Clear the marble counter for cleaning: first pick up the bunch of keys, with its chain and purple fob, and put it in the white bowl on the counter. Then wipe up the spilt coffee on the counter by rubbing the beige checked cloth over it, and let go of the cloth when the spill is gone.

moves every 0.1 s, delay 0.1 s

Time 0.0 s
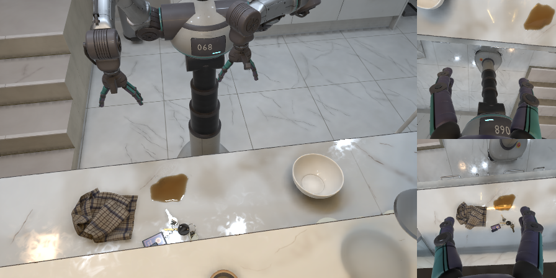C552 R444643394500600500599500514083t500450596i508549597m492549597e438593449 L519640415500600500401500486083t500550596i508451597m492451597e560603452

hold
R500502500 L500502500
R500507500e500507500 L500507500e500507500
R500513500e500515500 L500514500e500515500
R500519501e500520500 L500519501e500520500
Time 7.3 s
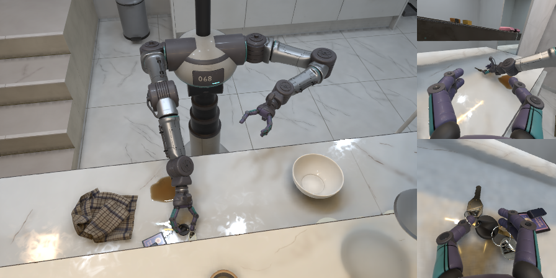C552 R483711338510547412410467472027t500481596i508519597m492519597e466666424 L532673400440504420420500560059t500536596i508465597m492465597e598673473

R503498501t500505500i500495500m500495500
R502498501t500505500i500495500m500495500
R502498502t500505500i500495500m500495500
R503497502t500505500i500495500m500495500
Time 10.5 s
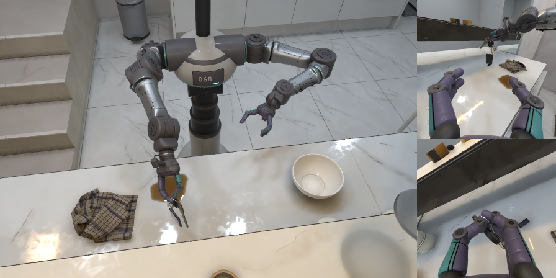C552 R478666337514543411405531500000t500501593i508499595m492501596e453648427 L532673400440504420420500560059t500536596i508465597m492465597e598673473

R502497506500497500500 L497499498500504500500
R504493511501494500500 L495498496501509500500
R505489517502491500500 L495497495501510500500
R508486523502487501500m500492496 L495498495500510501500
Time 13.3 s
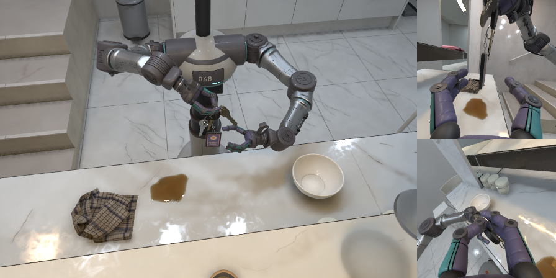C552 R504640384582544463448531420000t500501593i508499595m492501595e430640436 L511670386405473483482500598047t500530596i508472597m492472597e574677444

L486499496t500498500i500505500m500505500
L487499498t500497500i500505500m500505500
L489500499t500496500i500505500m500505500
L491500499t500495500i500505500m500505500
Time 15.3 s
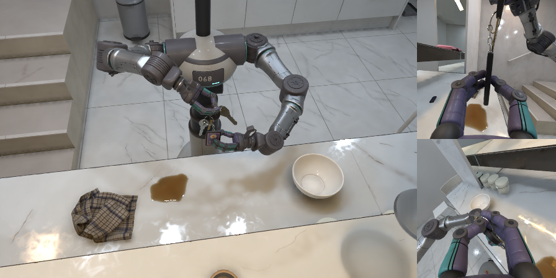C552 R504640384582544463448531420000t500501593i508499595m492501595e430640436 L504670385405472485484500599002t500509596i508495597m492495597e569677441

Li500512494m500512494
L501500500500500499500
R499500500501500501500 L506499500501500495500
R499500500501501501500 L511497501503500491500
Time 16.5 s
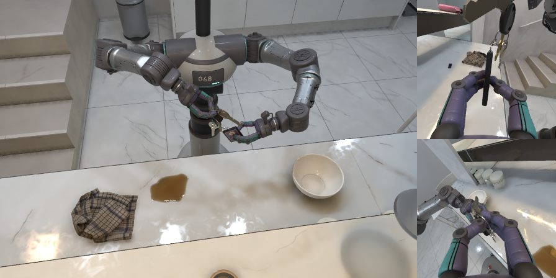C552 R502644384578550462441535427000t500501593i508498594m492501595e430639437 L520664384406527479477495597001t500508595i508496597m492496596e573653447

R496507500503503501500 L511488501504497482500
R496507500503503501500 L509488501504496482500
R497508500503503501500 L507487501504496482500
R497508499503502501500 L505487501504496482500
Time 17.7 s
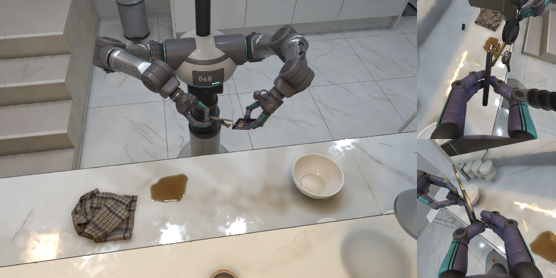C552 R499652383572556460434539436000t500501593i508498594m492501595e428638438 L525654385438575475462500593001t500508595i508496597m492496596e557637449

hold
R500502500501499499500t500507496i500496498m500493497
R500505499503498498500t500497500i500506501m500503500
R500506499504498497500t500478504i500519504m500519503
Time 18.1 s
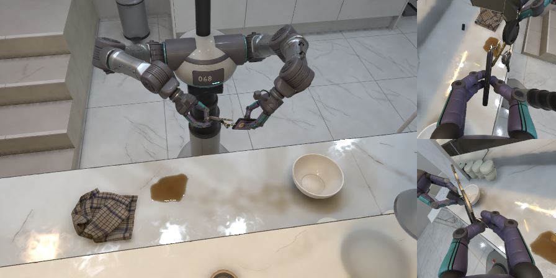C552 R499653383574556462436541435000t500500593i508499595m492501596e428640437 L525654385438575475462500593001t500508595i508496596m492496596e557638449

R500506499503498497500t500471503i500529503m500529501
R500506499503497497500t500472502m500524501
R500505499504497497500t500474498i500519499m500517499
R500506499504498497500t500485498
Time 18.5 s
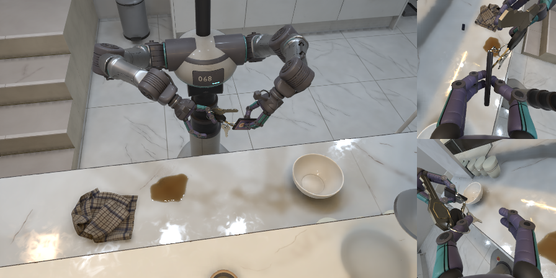C552 R499655383578554468440548435046t500470596i508526598m492528598e427643435 L525654385438575475462500593001t500508596i508496596m492496596e557638449

R499505500504498497500t500491498
R495500503503498498500
R491496505
R489492507t500501500
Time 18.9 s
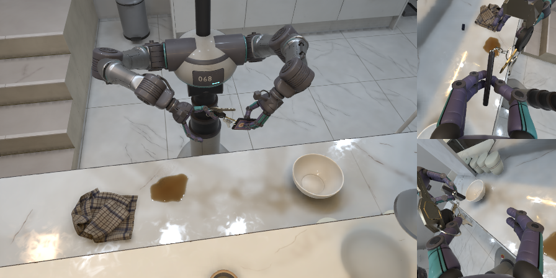C552 R497656383580553472443552436059t500462595i508532597m492532597e425645435 L525654385438575475462500593001t500508596i508497596m492496596e557638449

R489491507
R489491507t500501501 Li500510494m500513493
R489491507t500501501
R489491507
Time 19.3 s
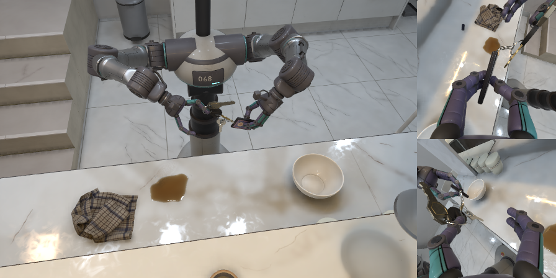C552 R492652386580553472443552436057t500464596i508532597m492532597e421644438 L525654385438575475462500593001t500508595i508496596m492496596e557638449

R491493506t500502501
R495496504t500502500
Lt500485492i500511494m500510495
hold
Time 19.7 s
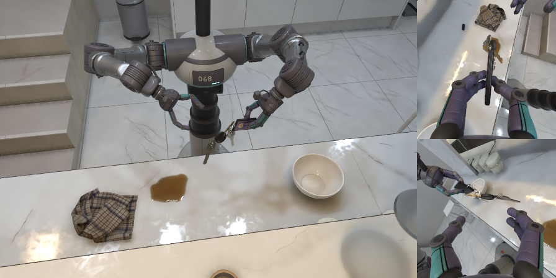C552 R489650388580553472443552436054t500466596i508532597m492532597e419644439 L525654385438575475462500593001t500509596i508496596m492497596e557638449

hold
hold
hold
hold
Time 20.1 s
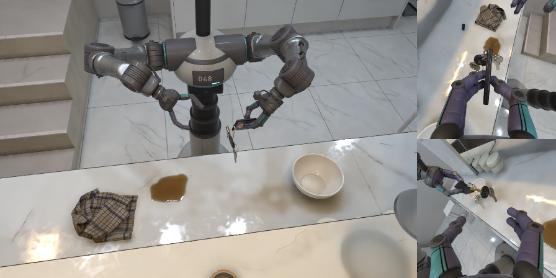C552 R489650388580553472443552436054t500467596i508532597m492532597e419644439 L525654385438575475462500593001t500509596i508496596m492496596e557638449

hold
hold
hold
hold
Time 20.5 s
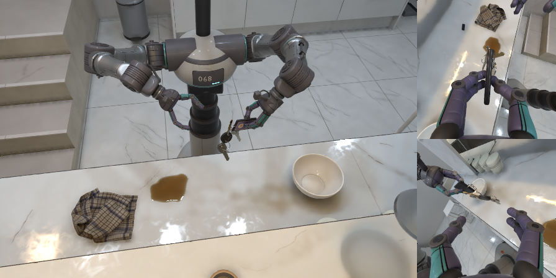C552 R489650388580553472443552436054t500467596i508532597m492532597e420644439 L525654385438575475462500593001t500509596i508496596m492496596e557638449

hold
hold
hold
hold
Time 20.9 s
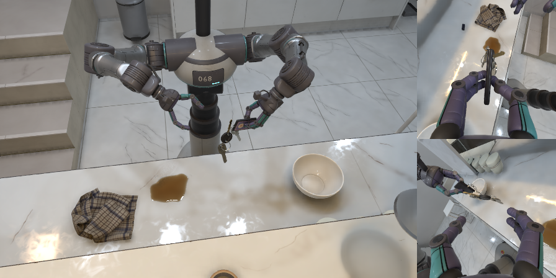C552 R489650388580553472443552436054t500467596i508532597m492532597e420644439 L525654385438575475462500593001t500509596i508496596m492496596e557638449

hold
hold
hold
hold
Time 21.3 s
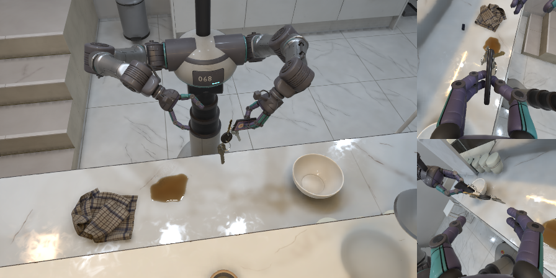C552 R489650388580553472443552436054t500467596i508532597m492532597e420644439 L525654385438575475462500593001t500509596i508496596m492496596e557638449

R499500500 L501500500
R493504497501501502500 L506500500500498500500
R485508493503504506500 L511500501501495499500
R476514489505507510500 L518500501501492498500
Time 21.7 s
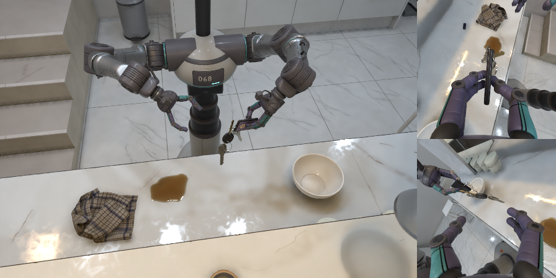C552 R486652386577557471440551439054t500467596i508532597m492532597e419644439 L528654385440575473459499591001t500509596i508496596m492496596e559637450

R469519486505509512500 L524500500501490498500
R466521484505510513500 L530501500502487498500
R465522483505511514500 L534501501502484498500
R464522484505512514500 L537501501501483498500
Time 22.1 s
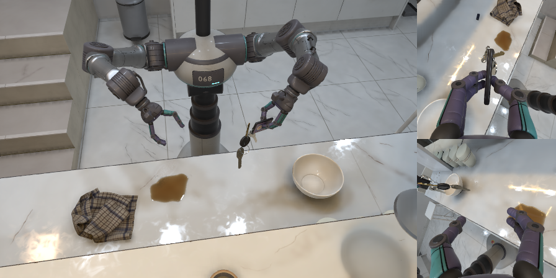C552 R471662379560573466422542453054t500467596i508532597m492532597e418644440 L540655385448578464442499581001t500509596i508496596m492496596e564635454

R464522484504512513500e502498500 L539501500501483498500
R464522483503513513500 L539501500500483499500
R465522483502513513500 L539501501499482499500
R465523484502513513500 L539501501499482500500
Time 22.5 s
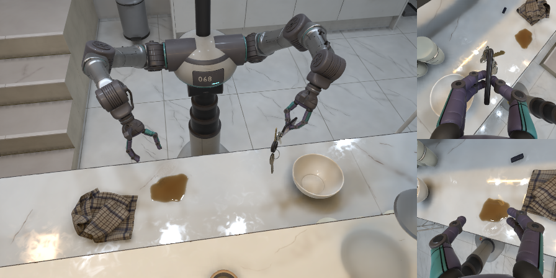C552 R455672372537584461408527471054t500467596i508532597m492532597e419644439 L558655385461579452422500563001t500509596i508496596m492496596e570634460

R464523483501513513500 L539501500499483501500
R464522483500513513500 L538501500498484501500
R465523483499513513500 L535501500497484501500t500484492i500512494m500509496
R466522484498513512500 L529501500497486501500
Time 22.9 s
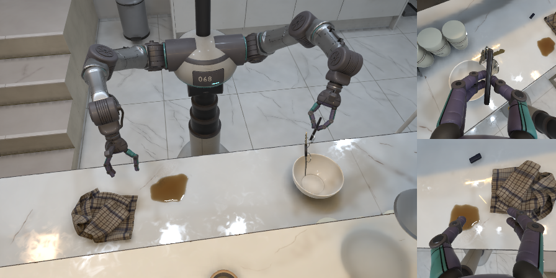C552 R439682364511589456401508491054t500467596i508532597m492532597e421647437 L575656385473576441409500541001t500509596i508496596m492496596e574634463

R468521485498513511500 L524501500498489501500
R475516488498510509500 L518500501498493501500
R483510492499506506500 L512500501499495500500
R492504496499503503500 L506500501499497500500
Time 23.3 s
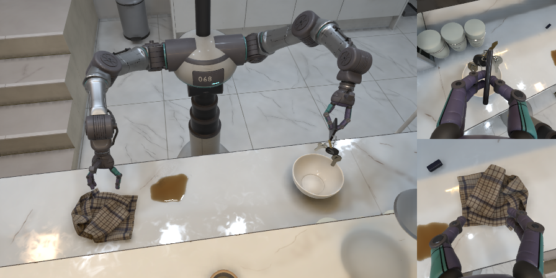C552 R427689358493589454400495506054t500467596i508532597m492532597e423650433 L583656385480575437404500530001t500508596i508496596m492496596e576635464

R497502499 L501499500
L500499500
hold
hold
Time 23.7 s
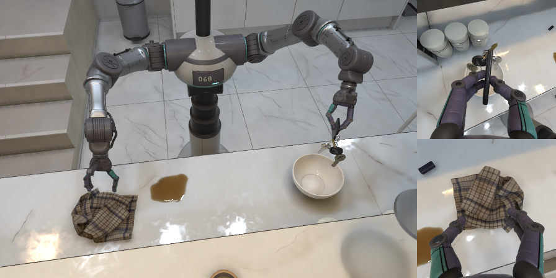C552 R427690358491588454400494506054t500467596i508532597m492532597e423650433 L584656385481574436404500529001t500508596i508496596m492496596e577635465

hold
hold
hold
hold
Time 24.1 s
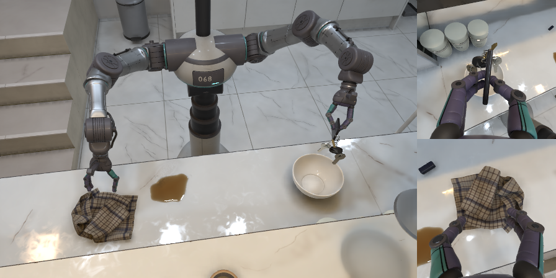C552 R427690358491588454400494506054t500467596i508532597m492532597e423650433 L584656385481574436404500529001t500508596i508496597m492496596e577635465

hold
hold
L499506501501500500500
L499514502
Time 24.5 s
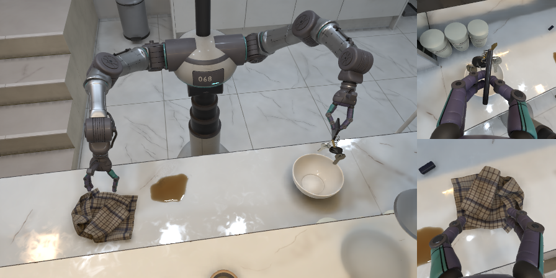C552 R427690358491588454400494506054t500467596i508532597m492532597e423650433 L584657385481575436404500529001t500508596i508496597m492496596e577635465

L499521503501500500500
L499525504502500499500
L499527504502500499500
L499527504502500499500e509505504
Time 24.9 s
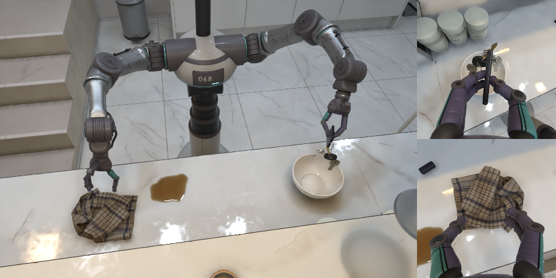C552 R427690358491588454400494506054t500467596i508532597m492532597e423650433 L583668386481576438404500529001t500508596i508496597m492496596e579636467

L498527504502500500500
L498527504502500500500
L498525502503500499500
L498522498503500499500
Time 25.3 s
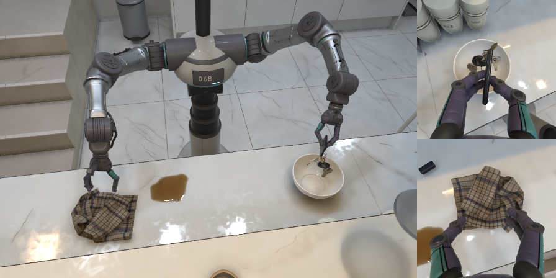C552 R427690358491588454400494506054t500467596i508532597m492532597e423650433 L582680387482579441404500529001t500508596i508496597m492496596e582638467

L498518495502500499500
L498515493502500499500
L498513492503500499500i500513493m500511494
L499513492i500511494m500513494
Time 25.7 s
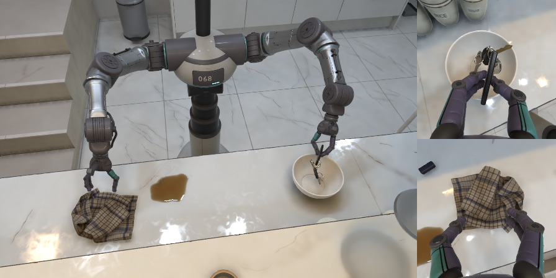C552 R427690358491588454400494506054t500467596i508532597m492532597e423650433 L581687385483581444404500529001t500508596i508497596m492494597e580641462

L499513492502500500500
L499514492503500499500t500484491i500507497m500514493
L499516492504500499500i500505499
L500518491t500482490i500502500
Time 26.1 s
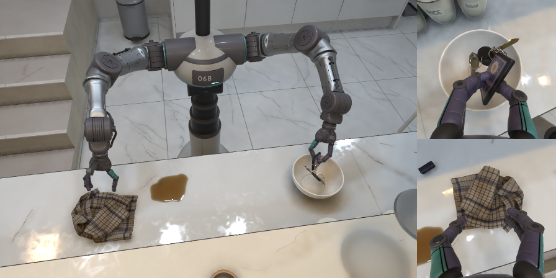C552 R426690358492588454400494506054t500467596i508532597m492532597e423650433 L580691381484583446404500530002t500511596i508500594m492494597e578644457

L501517491503499500500
R501499500 L501515493503499499500
L502512497m500513494
L503509499502500500500i500507496
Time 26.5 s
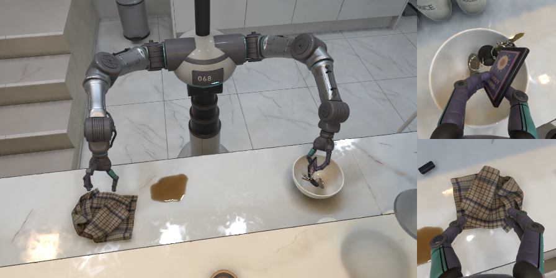C552 R426690358492588454400494506054t500467596i508532597m492532597e423650433 L579695378485584448404501529002t500512596i508501594m492496595e576647453

hold
hold
L504503501
L506499501i500505497m500510496
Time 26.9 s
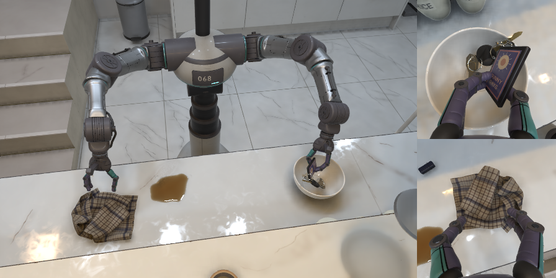C552 R426690358492588454400494506054t500467596i508532597m492532597e423650433 L580695378485585449404500529002t500512596i508501594m492496595e576647453

L507497501
L508497501
R501500500 L509499502
L509501502t500483491i500508495m500513494
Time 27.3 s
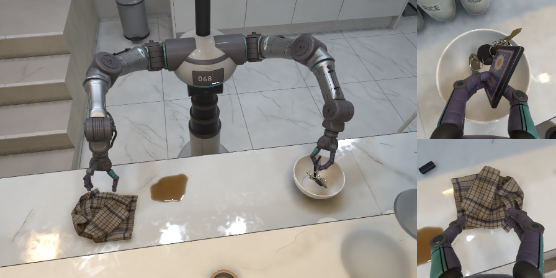C552 R427690358492588454400494506054t500467596i508532597m492532597e423650433 L583693378485585449404500529001t500510596i508500595m492495596e577647453

L510502502
L510503502
hold
L503504501
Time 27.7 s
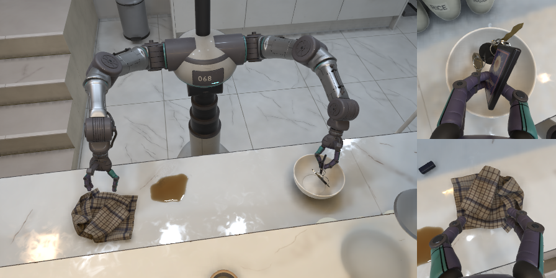C552 R427690358492588454400494506054t500467596i508532597m492532597e423650433 L585693379485585449404500529001t500510596i508500594m492496596e578648453

hold
R500499500
Lt500487495i500506498m500509496
Lt500496499i500502500m500503499
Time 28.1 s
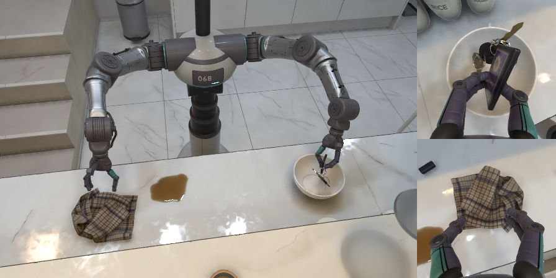C552 R426690358492588454400494506054t500467596i508532597m492532597e423650433 L586693379485585449404500529001t500510596i508500594m492496596e578648454

L502503500t500501500i500499500m500499500
hold
L500500500t500500499i500499500m500499500
L500498501t500500499i500499500m500499500
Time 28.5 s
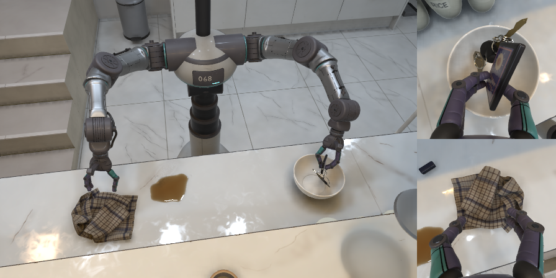C552 R427690358491588454400494506054t500467596i508532597m492532597e423650433 L586693379485585450404500529005t500513596i508498594m492495596e578649453

R500500500 L500497501t500502500i500497500m500497500
L500496500t500506500i500490501m500491500
L500495500t500510500i500485502m500487501
L501492502t500511500i500483502m500486501
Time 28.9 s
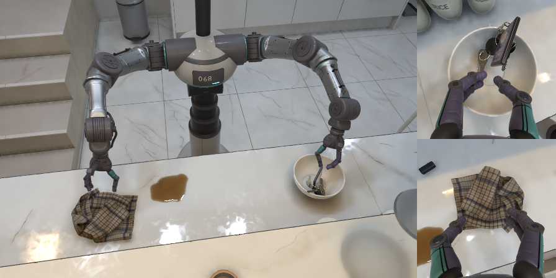C552 R427690358491588454400494506054t500467596i508532597m492532597e423650433 L586692379485585450404500529018t500518596i508490595m492487596e578648454

L501488504t500511500i500484501m500486500
L501486506t500511500i500485501m500487500
L501485507499501501500t500509500i500489500m500490500
L499482508498502501500t500504500i500493500m500493500
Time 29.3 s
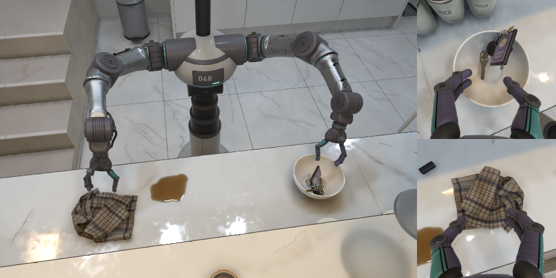C552 R427690358491588454400494506054t500467596i508532597m492532597e423650433 L586686381484585449404500530048t500531596i508472597m492472597e578645456

L497479510497503501500
L494477513495505502500
L492476515494507503500
L492476515494508503500
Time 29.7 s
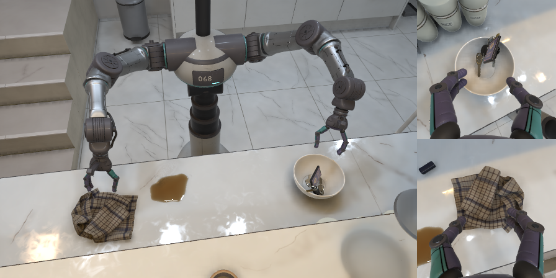C552 R427690358491588454400494506054t500467596i508532597m492532597e423650433 L584676386478580445407499537052t500532596i508469597m492469597e581639464

L492477514493507503500
L493482512494505502500
L495487508496504501500
L497493504
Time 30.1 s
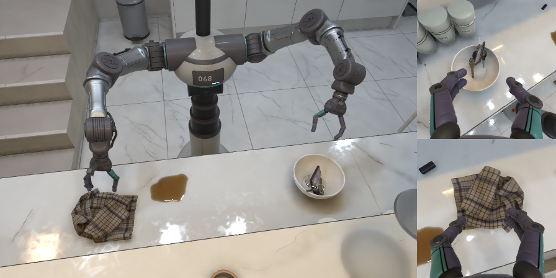C552 R427690358491588454400494506054t500467596i508532597m492532597e423650433 L581668391470575440410500545052t500532596i508469597m492469597e583637471

hold
hold
hold
L499505495500500497500t500496500i500504500m500504500e500503495
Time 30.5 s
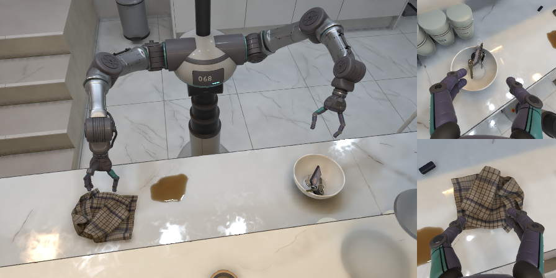C552 R427690358491588454400494506054t500467596i508532597m492532597e423650433 L581667392470575440411500545052t500532596i508469597m492469597e583637472

L497510489500500494500t500492500i500507500m500507500
L496515483501499491500t500489500i500510500m500510500
L494519480501498488500t500499500i500501500m500502500
L494521478501498487500t500493498i500507499m500507499
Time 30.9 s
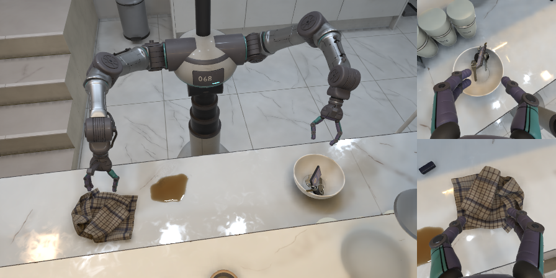C552 R427690358491588454400494506054t500467596i508532597m492532597e423650433 L579674385481578441411512544036t500524596i508476597m492476597e580637465

L494522478502498488500t500498500i500502500m500502500
L495521479501498489500t500499500i500501500m500501500
L496520481501499490500t500493499i500505499m500505499
L498519486501499492500t500499500i500501500m500501500
